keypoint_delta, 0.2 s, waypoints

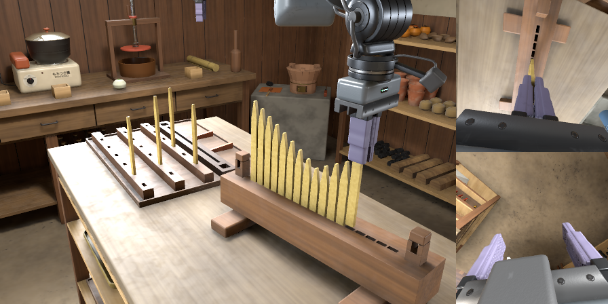R -117 183 1936, 0 100 0, 9 0 100, 94. L 207 266 623, 0 100 0, -77 0 -64, 6. Base. Camera 1376, 0 39 92, 100 1 0

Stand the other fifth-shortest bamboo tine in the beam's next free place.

R500500500 L500506500505500504495500496
